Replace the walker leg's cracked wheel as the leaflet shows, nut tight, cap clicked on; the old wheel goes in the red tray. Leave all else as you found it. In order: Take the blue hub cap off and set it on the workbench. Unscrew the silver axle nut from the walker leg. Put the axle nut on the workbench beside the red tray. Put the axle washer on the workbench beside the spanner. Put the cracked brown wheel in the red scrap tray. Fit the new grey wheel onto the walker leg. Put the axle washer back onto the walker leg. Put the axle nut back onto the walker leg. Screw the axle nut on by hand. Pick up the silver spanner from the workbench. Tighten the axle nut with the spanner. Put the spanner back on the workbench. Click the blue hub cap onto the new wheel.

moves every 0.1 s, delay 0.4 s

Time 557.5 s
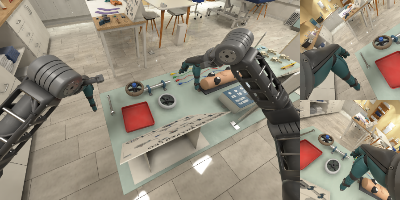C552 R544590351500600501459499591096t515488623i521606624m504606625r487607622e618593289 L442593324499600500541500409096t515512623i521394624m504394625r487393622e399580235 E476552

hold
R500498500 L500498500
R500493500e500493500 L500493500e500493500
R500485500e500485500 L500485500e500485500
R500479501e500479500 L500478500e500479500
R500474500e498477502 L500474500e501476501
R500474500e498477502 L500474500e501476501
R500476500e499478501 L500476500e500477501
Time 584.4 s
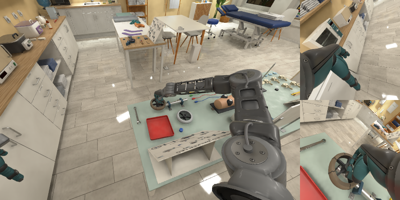C547 R513666407500600500440500580002t518534606i518557608m506545563r490542556e593573344 L396593276499600500586500449096t515512623i521394624m504394625r487393622e412580179 E440547

hold
hold
Rt499506497i501493497r500501499
R500502500499502500500t500502499i501497499r500501500
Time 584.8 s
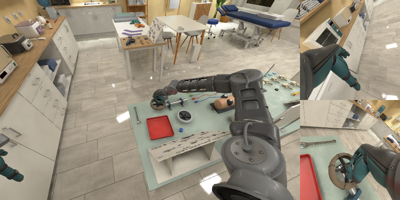C547 R513666407500600500422500562002t518534606i518557608m506545563r490542556e593573344 L396593276499600500586500449096t515512623i521394624m504394625r487393622e412580179 E440547

R501502500499510500500t500499500i500501500r500499500
R501502500500518500500t500497501i499503500r500499501
R501501500501522500500t500495501i499504500
R501500500501523500500t500496500
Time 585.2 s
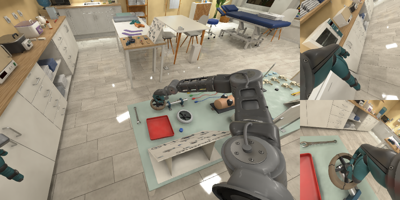C547 R513666407500600500422500563002t518534606i518557608m506545563r490543556e593573344 L396593276499600500586500449096t515512623i521394624m504394625r487393622e412580179 E440547

R500500501500524500500
R500500500500531500500i500502500
R500499500501540500500
R499499499501547499500t501501500
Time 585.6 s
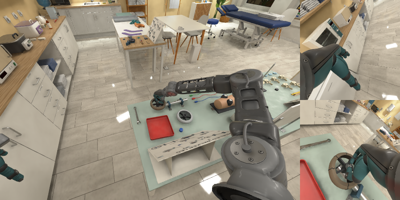C547 R513667407500600500443500582008t518529607i518561608m506545563r490542557e593573344 L396593276499600500586500449096t515512623i521394624m504394625r487393622e412580179 E440547

R499499499501553499500t500501500
R500500499500557499500t500501500i500501500m500499505r500499504e462518513
R500500498500558499500t499501500m500498507r500499505
R498499499501558499500m500499507r500499506
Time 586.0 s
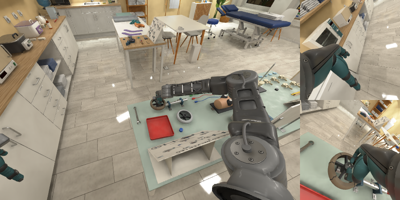C547 R513667407500600500494500600010t518529606i518563608m506545563r490542557e588576346 L396593276499600500586500449096t515512623i521394624m504394625r487393622e412580179 E440547

R499500498500558499500m500500505r500499504
R499501497499547499500t500505500i500495500m500501505r500499504e460513504
R499500498499525499500
Ri501495500
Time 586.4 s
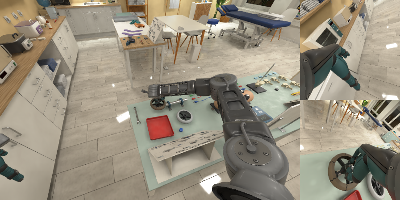C547 R513667407499600501569500572008t518530606i518564608m506543569r490541562e572584350 L396593276499600500586500449096t515512623i521394624m504394625r487393622e412580179 E440547

Rt500497500i501495500
Ri501495500
R500501500500500500500t500501499i500498499
Rt500505498i500497497m500500497r500501498
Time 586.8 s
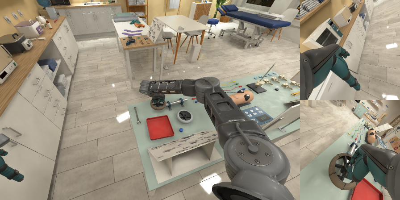C547 R513667406500600500593500537002t518534607i518559608m506544574r490540566e562587351 L396593276499600500586500449096t515512623i521394624m504394625r487393622e413580179 E440547

Rt501508497i501495496r500500497
R500500500500490500500m500500497r500500497
R500500501500468500500t501507497i502492496m500500497r500500497
R501501502499450501500m500500497r500500497
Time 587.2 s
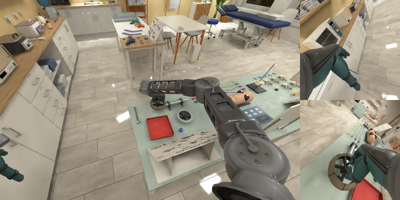C547 R513667406500600500593500536002t518533606i519557608m506544573r490540565e561587351 L396593276499600500586500449096t515512623i521394624m504394625r487393622e412580179 E440547

R501501502499443501500m500500497r500500497
R500501502500442501500t501508496m500500497r500501497
R500501502500442500500
R500501502500445500500i500492496m500500497r500501498
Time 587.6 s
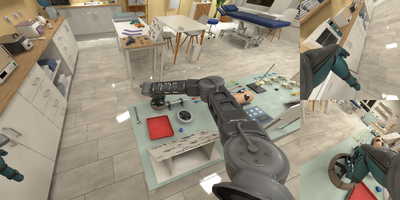C547 R513667406500600500571500570002t518533606i520557608m506544569r490540561e571584350 L396593276499600500586500449096t515512623i521394624m504394625r487393622e412580179 E440547

R500501501499450501500
R500502501499455501500m500500497r500501498
R500502501499463501500
R501502501500471501500
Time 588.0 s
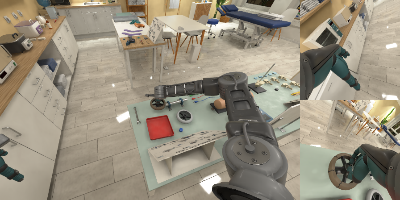C547 R513666407501600500497500600002t518533606i519557608m506544566r490542558e587577346 L396593276499600500586500449096t515512623i521394624m504394625r487393622e412580179 E440547

R501502500500476500500
R501502500499478500500
R501502500499478500500t500507497i501493497m500501500r500501500
R500502501500484501500t500503499i501497499
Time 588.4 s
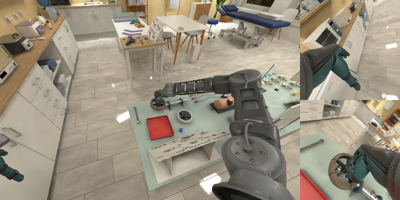C547 R513666407500600500444500583002t518533607i518557608m507544563r490542556e593573344 L396593276499600500586500449096t515512623i521394624m504394625r487393622e412580179 E440547

Rt500499500i500501500m500499500r500499500
Rt500497500i500503500m500499500r500499500
Rt500495501i499505500
R501501500
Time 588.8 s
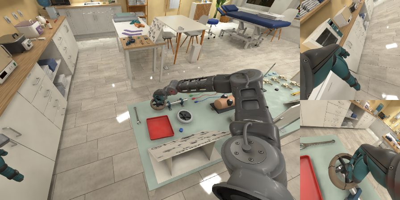C547 R513666407500600500423500563002t518533607i518557608m506545563r490543556e593573344 L396593276499600500586500449096t515512623i521394624m504394625r487393622e412580179 E440547

Rt500500499i500503500m500500503r500499502
Rt500501499i500502500r500499503
Rm500500504r500499504
R500500500500506499500m500500504r500499504
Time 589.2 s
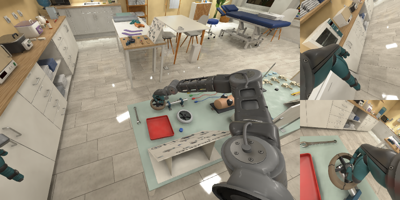C547 R513667407500600500422500563008t518529607i518561608m507544563r490542556e593573344 L396593276499600500586500449096t515512623i521394624m504394625r487393622e412580179 E440547

R500500500500515499500
R500500500500521500500m500500502
R500500500500523500500
R500499500500523500500
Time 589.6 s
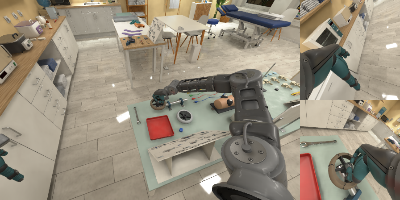C547 R513667407500600500424500565008t518530606i518563608m507543568r490541560e593573344 L396593276499600500586500449096t515512623i521394624m504394625r487393622e412580179 E440547

R500499500501529500500
R500499500501538500500
R500500500501545500500m500500502r500500502
R500500499501551500500t499500500m500500504r500500503
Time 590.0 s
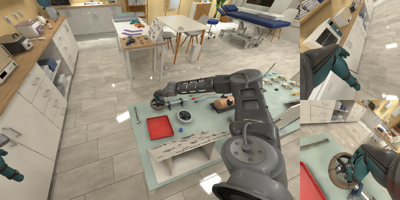C547 R513667407500600499448501585008t518530606i518563608m506543569r490540562e592573344 L396593276499600500586500449096t515512623i521394624m504394625r487393622e412580179 E440547

R500500499500556499500r500500503e465516513
R499500498500558499500r500500502
R498498499500558499500m500500501
R500501497499558498500r500500501
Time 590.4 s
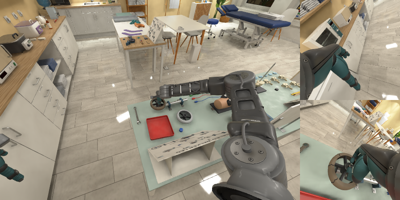C547 R514667407499600500507500600008t518530606i518563608m506543571r490540563e586578346 L396593276499600500586500449096t515512623i521394624m504394625r487393622e412580179 E440547

R499501497499553498500t500505500i500495500m500500501
R499501497500532499500
R500501498500512499500i500495500
Rt500502500i501495500
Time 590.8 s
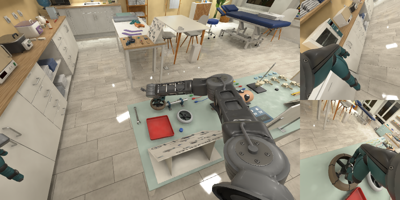C547 R514666407499600500579500561008t517530606i518563608m507543574r490540565e569585351 L396593276499600500586500449096t515512623i521394624m504394625r487393622e412580179 E440547

R500501500499500500500t500497500i501495500
Rt500500499i500498499
Rt501504498i501496497m500500497r500500498
Rt501508496i501495496r500500497
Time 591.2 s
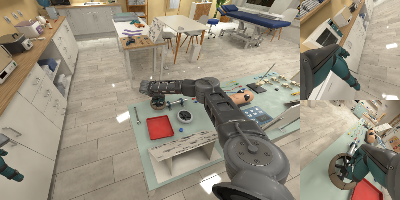C547 R513666406500600500593500536002t518534607i518558608m507543574r490540566e561588351 L396593276499600500586500449096t515512623i521394624m504394625r487393622e413580179 E440547

R500501500500494500500m500500497r500500497
R501501501500474500500t500508497i501492496m500500497r500500497
R501500502500455500500m500500497r500500497
R501501502500445501500m500500497r500500497
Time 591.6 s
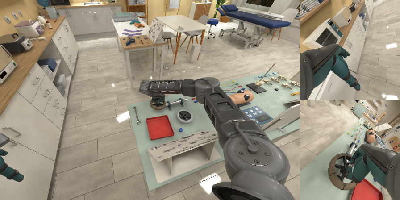C547 R513666406500600500593500536002t518533606i519557608m507543572r490540564e561588351 L396593276499600500586500449096t515512623i521394624m504394625r487393622e412580179 E440547

R501501502499442501500m500500497r500500497
R501501502499441500500
R501501501500443500500t502508496m500500497r500501498
R501501501500448501500
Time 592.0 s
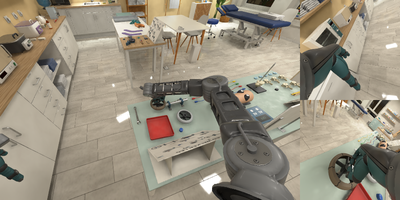C547 R513666406500600500561500579002t517534606i518557608m507543568r490540560e574583350 L396593276499600500586500449096t515512623i521394624m504394625r487393622e412580179 E440547

R500502501499452501500
R500502501499459500500m500501498r500501498
R500502501500468501500
R500502500500475501500
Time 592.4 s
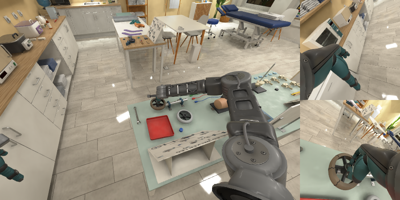C547 R513666407500600500485500599002t518533606i518557608m507543565r490541558e589575345 L396593276499600500586500449096t515512623i521394624m504394625r487393622e412580179 E440547

R501502500500477500500
R501502500500477500500
R500502500500481501500
R500502500500490501500
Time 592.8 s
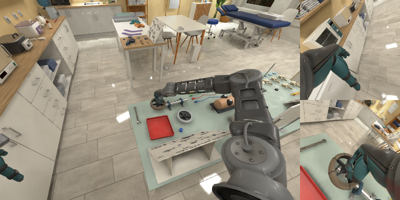C547 R513666407500600499440500580002t518533606i518557608m507544563r490542556e593573344 L396593276499600500586500449096t515512623i521394624m504394625r487393622e412580179 E440547

R501502500500497500500
hold
hold
R500500500
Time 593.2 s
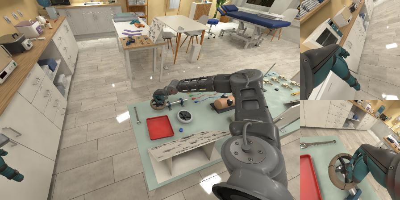C547 R513666407499600500422500563002t518533606i518557608m507544563r490542556e593573344 L396593276499600500586500449096t515512623i521394624m504394625r487393622e412580179 E440547

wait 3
Rt500505497i501495497r500501500
R500501500t500501499i500499499r500501500
R500502500t500498500i500502500r500499500
Rt500496500i499504500r500499500
Rt500495500
Rt500497500i500504500m500500501
R501500500500503500500t499500500i500503500m500499505r500499505
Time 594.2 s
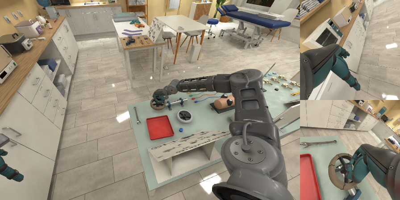C547 R513666407500600500422500563003t519533606i518558608m507544563r490543556e593573344 L396593276499600500586500449096t515512623i521394624m504394625r487393622e412580179 E440547

R501500500500511500500t499502500m500498507
R501500500500518499500m500499507r500499505
R500500500500521500500m500500506r500499506
R500499500501522500500
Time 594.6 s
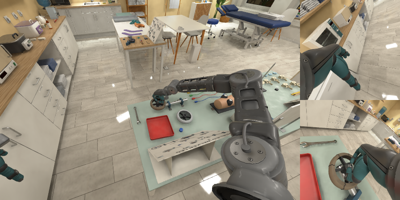C547 R513667407500600500423500564009t518529606i518563608m507544565r490542557e593573344 L396593276499600500586500449096t515512623i521394624m504394625r487393622e412580179 E440547

R500500500501524500500
R500500500501533500500
R500500500500543500500
R500499499500550500500m499500501
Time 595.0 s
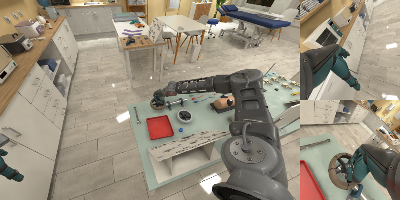C547 R513667407500600499443500583008t518530606i518564608m507543573r490540565e593573344 L396593276499600500586500449096t515512623i521394624m504394625r487393622e412580179 E440547

R500499499501554499500r500500501
R500500499501557499500
R499500498500558499500
R499500498499558499500e454521509
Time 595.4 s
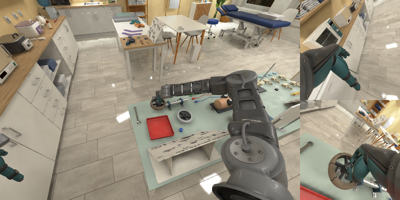C547 R513666407499600499497501600008t518531606i518564608m506543574r490540565e588577346 L396593276499600500586500449096t515512623i521394624m504394625r487393622e412580179 E440547

R499500498499558499500i500499500
R499499499500543499500i500495500
R499501498499521499500
Ri500495500
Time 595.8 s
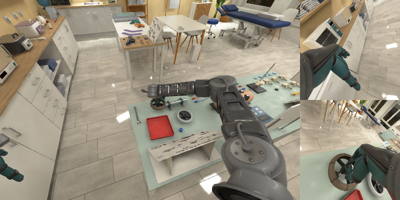C547 R514667406499600500572501569008t517530606i518564608m506543574r490540566e572586350 L396593276499600500586500449096t515512623i521394624m504394625r487393622e412580179 E440547

Ri501495500
Ri501495500
Ri500499499
Rt500503499i500498498m500501499r500500499
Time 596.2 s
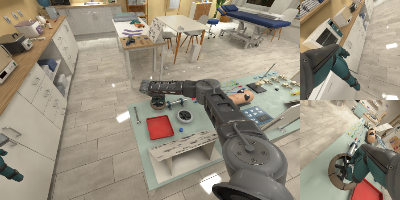C547 R513666406500600500593500536005t517531606i518559608m506543574r490540566e562589351 L396593276499600500586500449096t515512623i521394624m504394625r487393622e412580179 E440547

Rt501506498i501495497m501500497r500500497
Rt501508497i502493496
Ri501493496m500500497r500500497
R500500501500486500500t501507497i501491496m500500497r500500497
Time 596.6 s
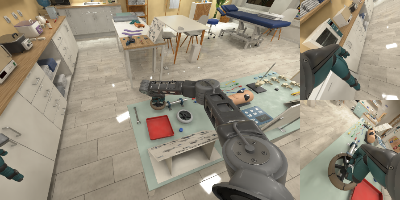C547 R513666406500600500593500536004t517531606i518557608m506543574r490540566e562589351 L396593276499600500586500449096t515512623i521394624m504394625r487393622e412580179 E440547

R501500502500463500500m500500497r500500497
R501500502500447500500i502491495m500500497r500500497
R501501502500443501500m500500497r500501497
R500501502500442501500
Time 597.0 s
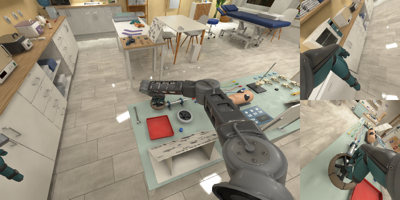C547 R513666406500600499590500543002t517534606i518557608m506543570r490540562e564589351 L396593276499600500586500449096t515512623i521394624m504394625r487393622e412580179 E440547

R500501502500442500500m500500497r500501498
R500501501500445500500
R500501501499450501500
R500502501499455501500m500501499r500501499
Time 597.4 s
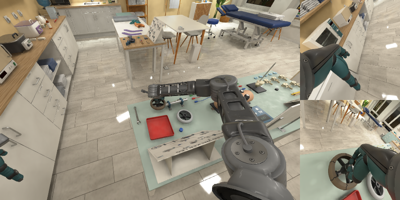C547 R513666406500600500533500594001t517533606i519557608m507543566r490541558e581581348 L396593276499600500586500449096t515512623i521394624m504394625r487393622e412580179 E440547

R500502500499464500500
R500502500500473500500
R500502500500477501500
R500502499499478501500
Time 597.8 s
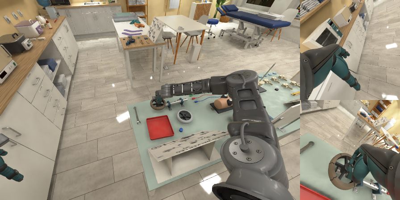C547 R513666407500600500461500592002t518533606i519557608m507544564r490542557e591573344 L396593276499600500586500449096t515512623i521394624m504394625r487393622e412580179 E440547

R500502499499478500500t501506497i501493496m500501499r500501499
R500502500500485500500t500503499i500497499
Rt500499500i500501500m500499500r500499500
R500502500500499500500t500497501i500503500m500499501r500499501
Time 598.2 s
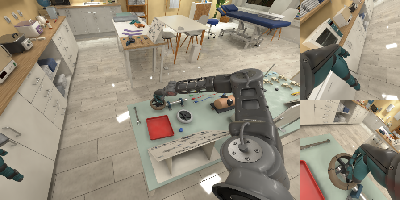C547 R513666407500600500431500572002t518533606i519557608m506544563r490542556e593572344 L396593276499600500586500449096t515512623i521394624m504394625r487393622e412580179 E440547

R500501500t500495501i500505500
hold
Rt500499499i499504500m500500502r500500502
Rt500501499m500499506r500499505
